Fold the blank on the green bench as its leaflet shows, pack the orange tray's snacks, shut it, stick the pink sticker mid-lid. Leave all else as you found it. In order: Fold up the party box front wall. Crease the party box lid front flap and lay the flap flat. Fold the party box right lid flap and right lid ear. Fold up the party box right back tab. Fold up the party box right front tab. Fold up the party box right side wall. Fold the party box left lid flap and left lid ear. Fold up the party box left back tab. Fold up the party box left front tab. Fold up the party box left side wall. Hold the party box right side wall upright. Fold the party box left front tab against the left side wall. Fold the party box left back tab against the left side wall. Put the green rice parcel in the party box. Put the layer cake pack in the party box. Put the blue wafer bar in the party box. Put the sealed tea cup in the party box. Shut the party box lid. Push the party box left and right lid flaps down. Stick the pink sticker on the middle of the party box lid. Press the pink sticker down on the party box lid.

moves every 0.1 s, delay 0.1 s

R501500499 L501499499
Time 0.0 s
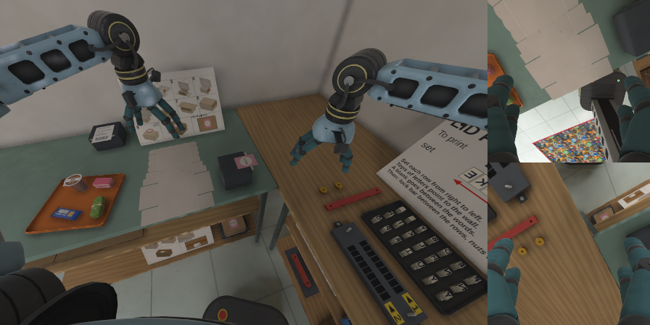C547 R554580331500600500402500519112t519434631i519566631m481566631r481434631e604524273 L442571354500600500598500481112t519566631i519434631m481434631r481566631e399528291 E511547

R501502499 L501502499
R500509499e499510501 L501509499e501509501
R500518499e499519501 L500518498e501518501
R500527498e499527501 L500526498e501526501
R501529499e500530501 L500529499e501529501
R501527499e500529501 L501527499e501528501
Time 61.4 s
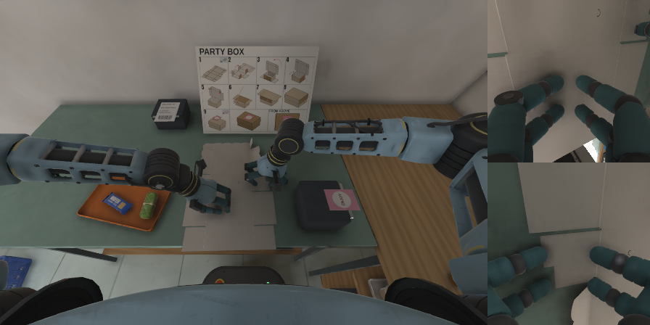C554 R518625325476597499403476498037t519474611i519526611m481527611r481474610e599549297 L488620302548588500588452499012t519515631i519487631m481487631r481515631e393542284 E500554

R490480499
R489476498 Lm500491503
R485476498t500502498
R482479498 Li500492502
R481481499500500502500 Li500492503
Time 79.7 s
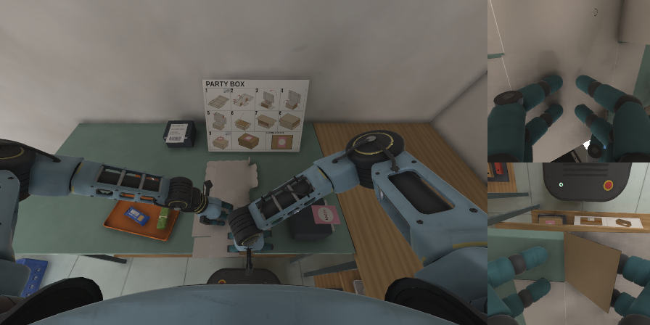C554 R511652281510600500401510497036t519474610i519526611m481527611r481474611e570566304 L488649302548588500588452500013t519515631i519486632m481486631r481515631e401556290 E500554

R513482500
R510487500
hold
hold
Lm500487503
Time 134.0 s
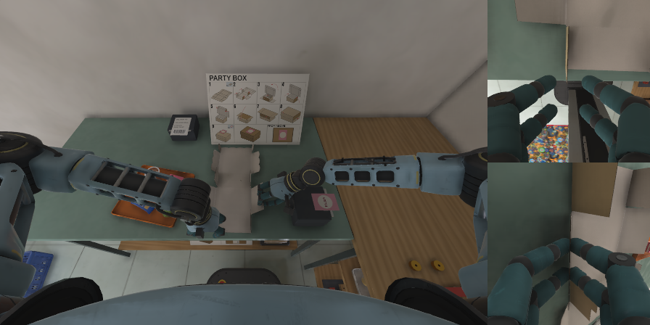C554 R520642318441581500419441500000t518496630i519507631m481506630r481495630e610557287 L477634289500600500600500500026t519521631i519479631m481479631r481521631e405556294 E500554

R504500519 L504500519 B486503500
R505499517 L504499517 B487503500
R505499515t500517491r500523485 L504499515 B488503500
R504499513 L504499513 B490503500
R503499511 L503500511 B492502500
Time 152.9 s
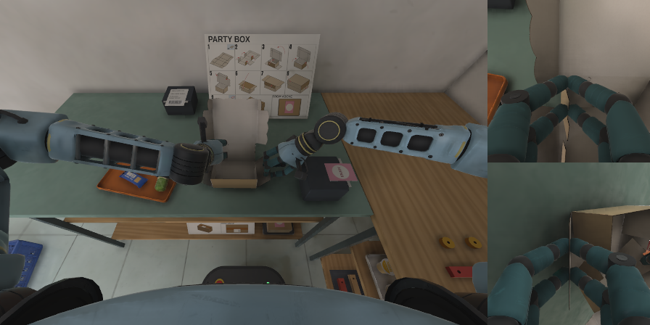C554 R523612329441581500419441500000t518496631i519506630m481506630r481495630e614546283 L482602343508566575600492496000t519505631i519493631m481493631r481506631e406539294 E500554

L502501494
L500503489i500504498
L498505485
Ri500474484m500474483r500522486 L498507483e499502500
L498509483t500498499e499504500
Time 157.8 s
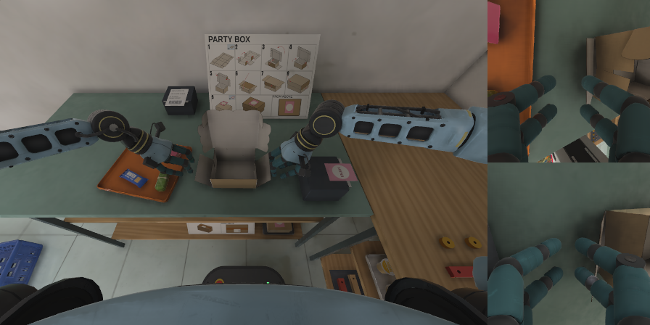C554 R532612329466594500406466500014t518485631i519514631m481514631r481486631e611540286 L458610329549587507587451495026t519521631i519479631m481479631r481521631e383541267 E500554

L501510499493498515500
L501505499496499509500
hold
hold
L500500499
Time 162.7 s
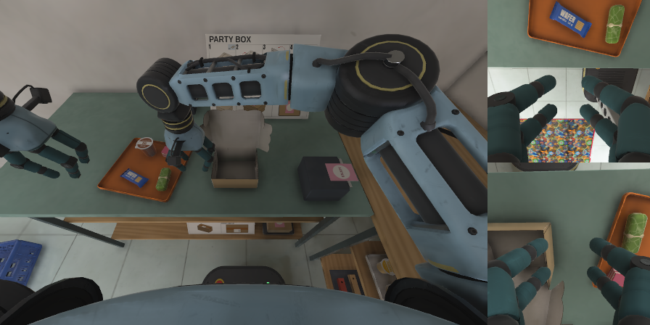C554 R471591322501600500400501501043t518471631i519530631m481529632r481471631e545527301 L412571303501600500600499500026t519521631i519479631m481479631r481521631e377545242 E500554

R545474499
R535481499500499500500
hold
hold
R503498499
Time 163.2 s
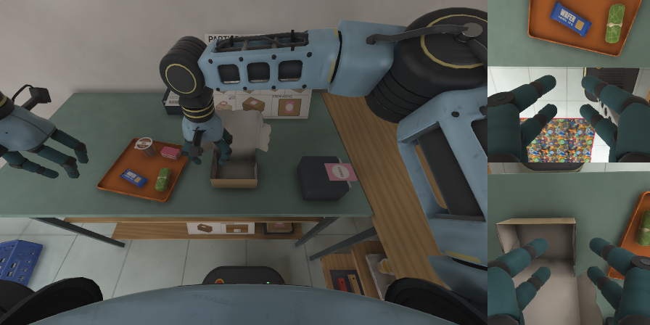C554 R483584321500600501400500501043t518471631i519530631m481529632r481471631e556522302 L412570303500600500600500500026t519521631i519479631m481479631r481521631e376545242 E500554

hold
hold
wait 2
L502499499
R502500500
hold
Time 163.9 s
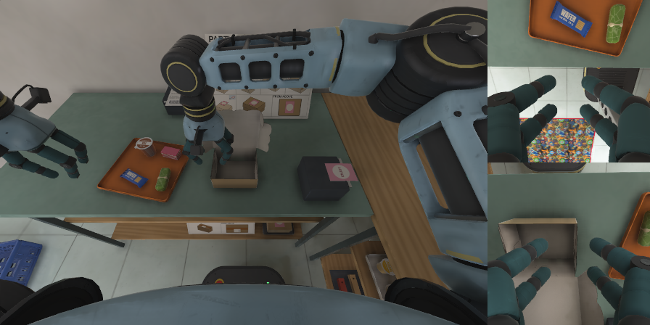C554 R483584321500600500400500500043t518471631i519530631m481529632r481471631e557522302 L412570303500600500600500500026t519521631i519479631m481479631r481521631e377545242 E500554

R502499499
hold
hold
B500503500
B501510500
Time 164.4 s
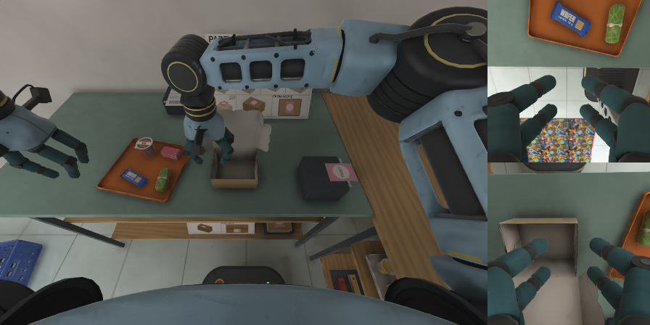C554 R484584322500600500400500500043t518471631i519530631m481529632r481471631e558522302 L412570303500600500600500500026t519521631i519479631m481479631r481521631e377544243 E500554

B503521500
B505532500
B506542500
B507549500
R499500499 B508554500
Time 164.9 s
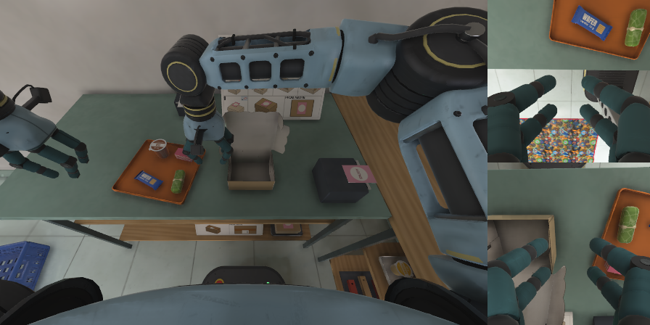C554 R483584322500600500400500500043t518471631i519530631m481529632r481471631e559522302 L412570303500600500600500500026t519521631i519479631m481479631r481521631e379545242 E500554

B508556500
B508556499
B508554499
B508551500
B506544500
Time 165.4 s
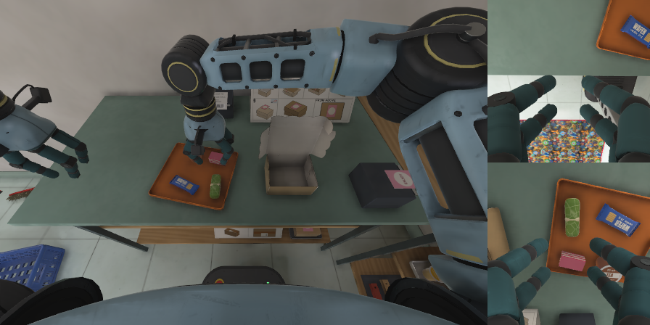C554 R484584322500600500400500500043t518471631i519530631m481529632r481471631e561522302 L412570303501600500600499500026t519521631i519479631m481479631r481521631e380545242 E500554

B505535500
B504525500
B502514500
hold
hold
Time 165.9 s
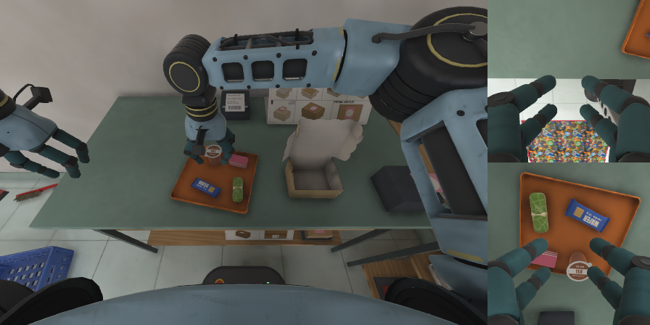C554 R484584321500600500400500501043t518471631i519530631m481529632r481471631e559521302 L413570303501600500600499500026t519521631i519479631m481479631r481521631e378544243 E500554

hold
hold
hold
R514512493
R530525487
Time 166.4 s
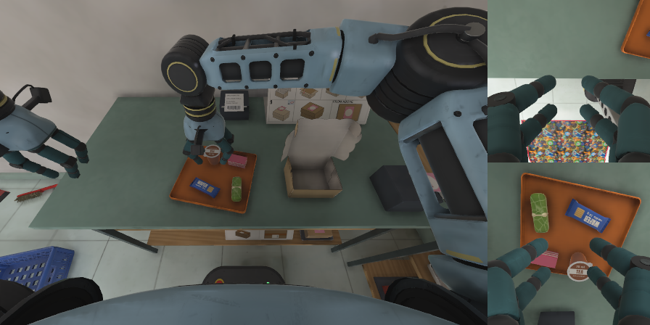C554 R484584322500600500400500500043t518471631i519530631m481529632r481471631e558522302 L412570303501600500600499500026t519521631i519479631m481479631r481521631e377545242 E500554

R543535482
R544536482
R532526486499500500500e527506500
R517514491
hold
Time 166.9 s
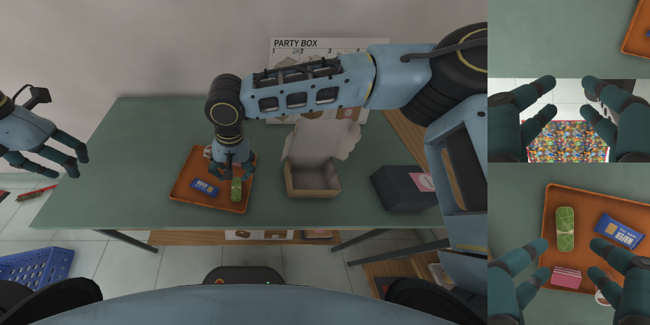C554 R497596316500600501400500500043t518471631i519530631m481529632r481471631e570525303 L412570303500600500600500500026t519521631i519479631m481479631r481521631e376545242 E500554

hold
hold
R502500499
R501505499
R500514499
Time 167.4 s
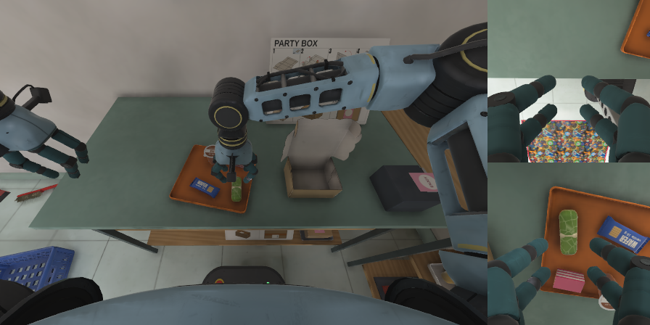C554 R498597315500600500400500500043t518471631i519530631m481529632r481471631e572525303 L412570303500600500600500500026t519521631i519479631m481479631r481521631e377545242 E500554

R499523500
R499528500
R500530500
R501529499
R501528498e494511503
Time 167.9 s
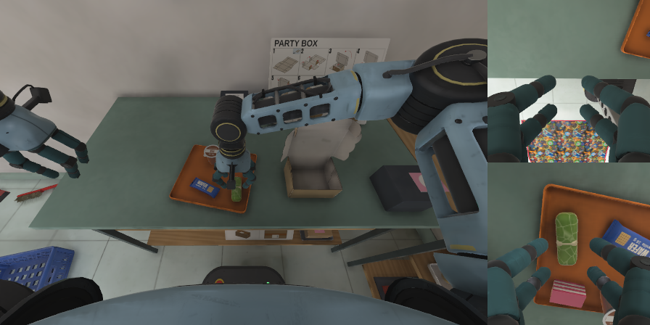C554 R498607316500600500400500500043t518471631i519530631m481529632r481471631e570529304 L412570303500600500600500500026t519521631i519479631m481479631r481521631e377545242 E500554

R501528499
R501523499
R501514499
hold
hold
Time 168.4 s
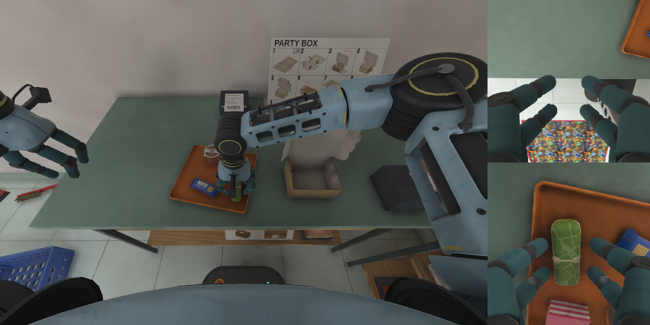C554 R498616316500600500400500500043t518471631i519530631m481529632r481471631e569533305 L412570303500600500600500500026t519521631i519479631m481479631r481521631e377545242 E500554

R501500499
Rt500506500i500495500m500494500r500505500
hold
Rt500506500m500494500r500505500
Rt500506500i500495500m500494500r500505500
Rt500506500i500495500m500494500r500505500
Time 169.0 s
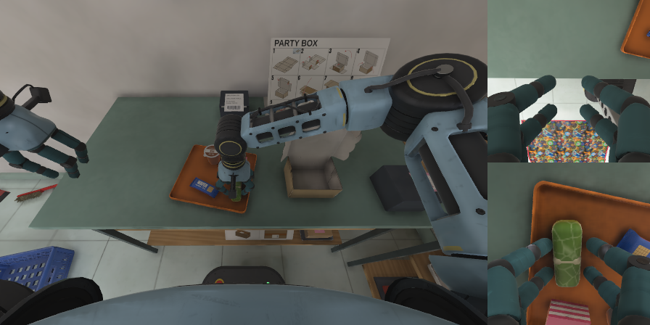C554 R498616316500600500400500500033t518476631i519526631m481524632r481475631e568533305 L412570303500600500600500500026t519521631i519479631m481479631r481521631e377544243 E500554

Rt500506500i500495500m500494500r500505500
Rt500502499i500499500m500498499r500501500
Rt500506498i500492498m500491497r500508498
Rt500510496i500484495m500483494r500515495
Rt500514495i500479492m500478491r500521492
hold
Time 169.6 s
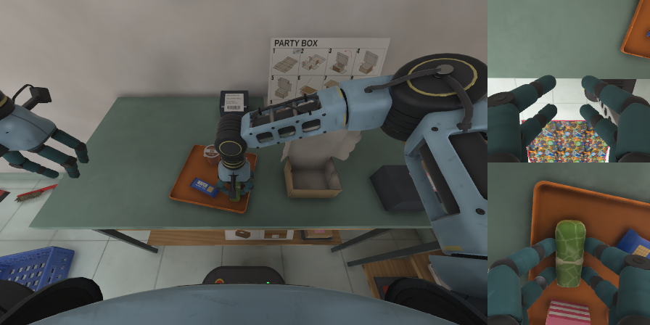C554 R498616316500600500400500500025t518481631i519522631m481520631r481479631e569533305 L412570303500600500600500500026t519521631i519479631m481479631r481521631e377544242 E500554

Rr500519493
Ri500481493m500480492
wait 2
R501481499
R501462499
R501448499e507476494
R503445499500500499500e506475493
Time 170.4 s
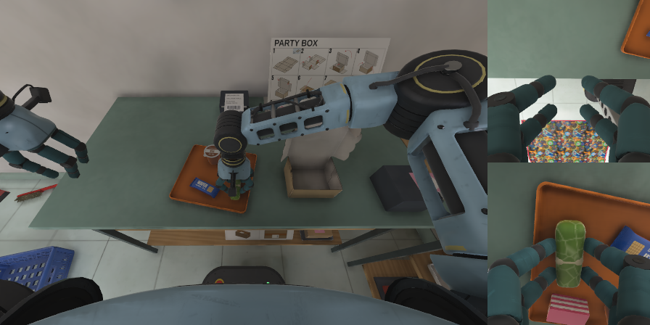C554 R498612316500600500400500501024t518481631i519522631m481520631r481479631e570531305 L412570303500600500600500500026t519521631i519479631m481479631r481521631e377544242 E500554

R515459498500500495500e508478493
R529475498500500491500e511484493
R541489498500500487500e513488494
R546495497499500486500e514490494
R547496497499500485500
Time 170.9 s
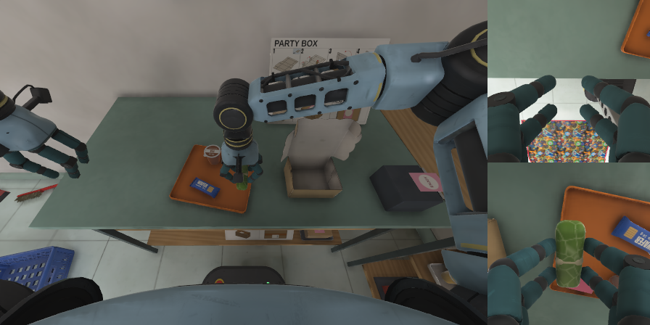C554 R505597315507600500400507501024t518481631i519522631m481520631r481479631e574523302 L412570303500600500600500500026t519521631i519479631m481479631r481521631e377545243 E500554

R548497497500500485500
R550498498500500488500
R552499500500500491500
R554500500500500494500e535497486
R555500501500501495500e537497483
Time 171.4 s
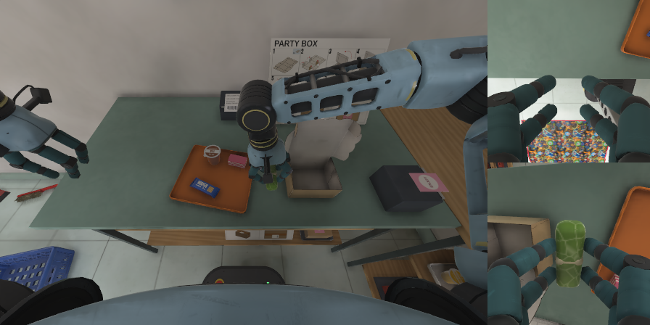C554 R525596315524597500403524500024t518481631i519522631m481520631r481479631e583521299 L412571303501600500600499500026t519521631i519479631m481479631r481521631e377545242 E500554

R555500501500500495500
R554499500499500495500
R554499500499500495500 L501499499
R554500502
R553503514500500497500e529506480
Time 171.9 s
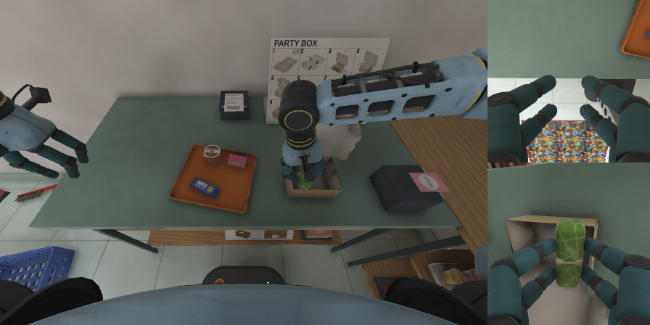C554 R546596316530595500405530501024t518481631i519522631m481520631r481479631e599520291 L412570303501600500600499500026t519521631i519479631m481479631r481521631e376545242 E500554

R548506524
R535505522
hold
R508501505
hold
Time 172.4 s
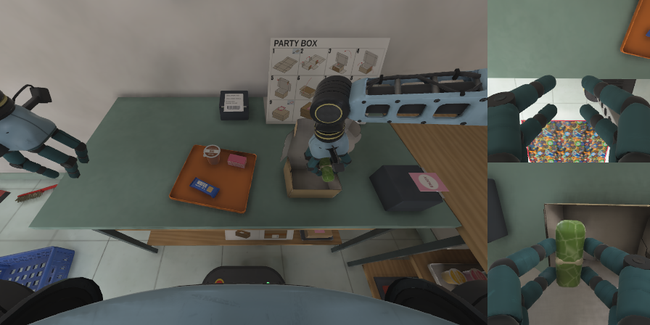C554 R562597322532595499405532500024t518481631i519522631m481520631r481479631e608523285 L412570303500600500600500500026t519521631i519479631m481479631r481521631e376545242 E500554

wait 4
R500500499
hold
hold
R500499499
R500502498
R499513498
R499526499
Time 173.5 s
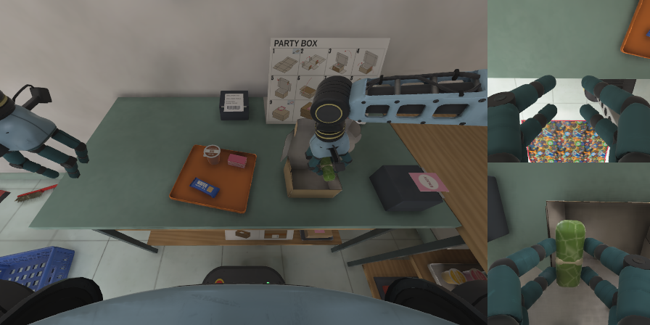C554 R563598323532595500405532501024t518481631i519522631m481520631r481479631e608523285 L412570303500600500600500500026t519521631i519479631m481479631r481521631e376545243 E500554

R499536500
R500539501
R500533500
R501524499
R501517498
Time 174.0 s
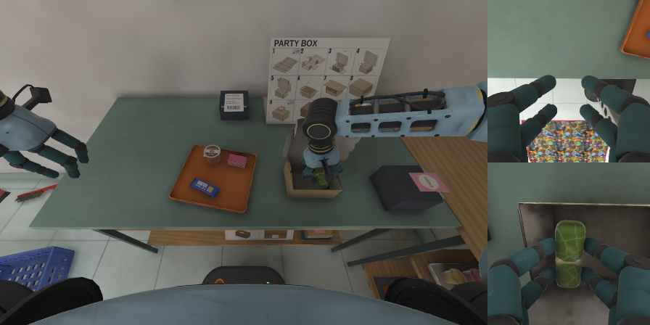C554 R563610323533595499405533501024t518481631i519522631m481520631r481479631e606528289 L412570303500600500600500500026t519521631i519479631m481479631r481521631e376545242 E500554

R500513499
R500509499
Rt500509497i500485495m500485495r500515495
Rt500503499i500495499m500495499r500505499
Rt500499500i500501500m500501500r500499500
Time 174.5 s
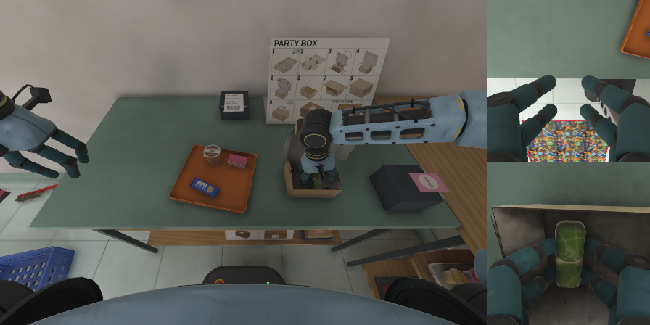C554 R563616323532595500405532500025t518481631i519522631m481520631r481479631e605531290 L412570303500600500600500500026t519521631i519479631m481479631r481521631e376545242 E500554

Rt500497500i500503500m500503500r500497500
Rt500495500i500505500m500505500r500495500
Rt500493500i500506500m500506500r500494500
Rt500495500i500504500
Ri500501500m500502500r500498500
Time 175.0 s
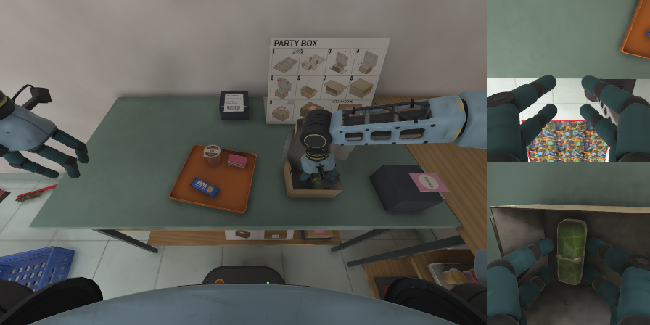C554 R563616323532595500405532500035t518476631i519526631m481525632r481474631e605531290 L412570303500600500600500500026t519521631i519479631m481479631r481521631e376545243 E500554

Ri500499500
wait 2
R501489499
R501478499
R501469499
R500466499500501500500
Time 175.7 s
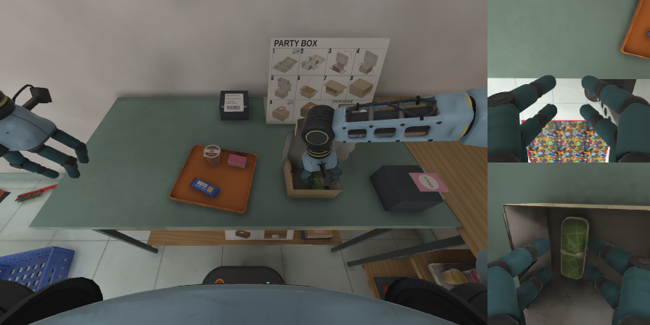C554 R563612323532595500405532501038t518473631i519527631m481527632r481472631e606530289 L412570303500600500600500500026t519521631i519479631m481479631r481521631e376545242 E500554

R501466499
R498467498
R489472491
R478478482
R469482475
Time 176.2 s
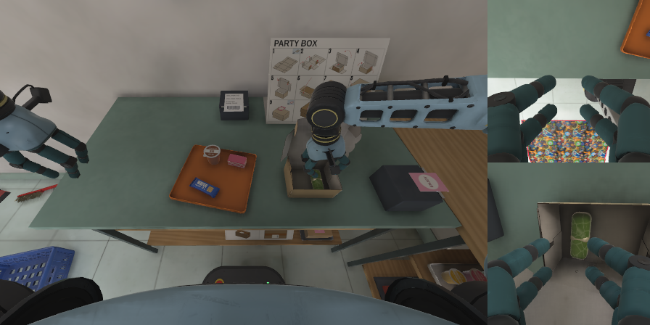C554 R561599322532595500405532501038t518473631i519527631m481527632r481472631e607525286 L412570303500600500600500500026t519521631i519479631m481479631r481521631e376545243 E500554

R464485474500499500500t500497500i500503500m500503499r500498500e479486511
R458489480499493501500
R452493487497486503500
R447496492496480505500
R445497495495478506500r500499500
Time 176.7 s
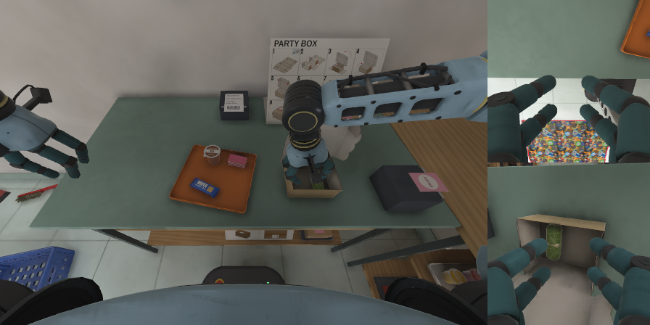C554 R544594314531595501405531492043t518470631i519530631m481530631r481471631e599521291 L412570303500600500600500500026t519521631i519479631m481479631r481521631e376545243 E500554

R444498496496477506500e462499518
R446496496496478506500e462500516
R454490496497479506500e470497510
R463482497497481505500
R470477498497483505500
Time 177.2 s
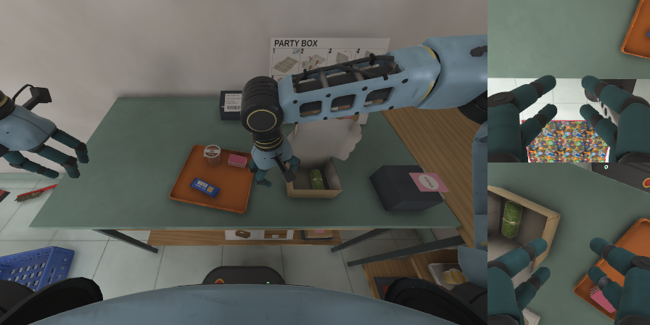C554 R523592313524597504410524463044t518470631i519530631m481530631r481470631e584520298 L412570303500600500600500500026t519521631i519479631m481479631r481521631e377544243 E500554

R475476499497483505500
R479482499497481505500
R483490500497479505500
R486496499497477505500
R488498499496477506500
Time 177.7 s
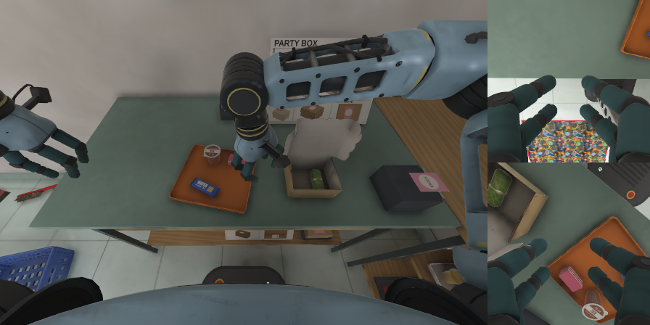C554 R513584313517598505422516439044t518470631i519530631m481530631r481470631e579519299 L412570303500600500600500500026t519521631i519479631m481479631r481521631e377544243 E500554

R489499499496476506500
R489500499496476506500e501506502
R489500500496476506500
R488501502496477505500
R488506513497482504500
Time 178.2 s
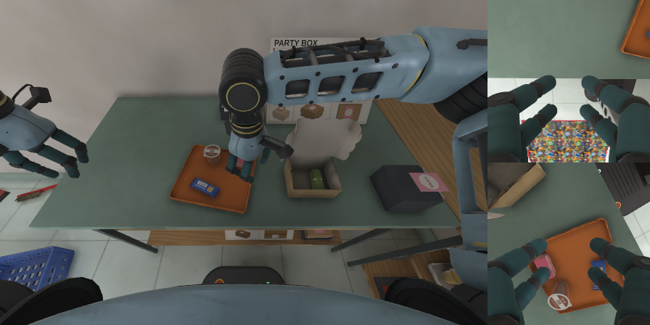C554 R508584313507600503446507416044t518470631i519530631m481530631r481470631e579522300 L412570303500600500600500500026t519521631i519479631m481479631r481521631e377544243 E500554

R488512527498486503500
R488516538499490503500
R488518543499492503500
R489519544500492503500e480516508
R489520544500492502500e477515507
